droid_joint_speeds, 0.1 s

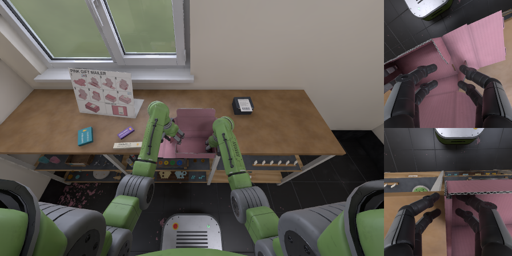R joints -8 -11 50 60 40 -115 -43, 502 -129 836, 7 3 -100, 0 100 3, 29, tips 19 -23 147, 18 23 146, -18 23 146, -18 -23 146. L joints -8 -5 53 59 54 -125 -62, 535 96 904, 8 -18 -98, 44 89 -12, 42, tips 18 29 147, 18 -29 147, -18 -29 147, -18 29 147. Torso joints 768. Base. Head 0 54. Camera 106 0 1604, 58 0 -81, 0 -100 0

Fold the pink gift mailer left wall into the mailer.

[0.11, -0.10, 0.17, 0.09, 0.25, -0.13, -0.01, 0.76, 0.000, 0.000, 0.000, 0.000, 0.000, 0.000, 0.000, 0.000, 0.000, 0.000, 0.000, 0.000, 0.00, 0.00, 0.00, 0.00, 0.00, 0.00, 0.00, 0.67, 0.000, 0.000, 0.000, 0.000, 0.000, 0.000, 0.000, 0.000, 0.000, 0.000, 0.000, 0.000, 0.001, 0.000, 0.000, 0.00, 0.00, 0.00]
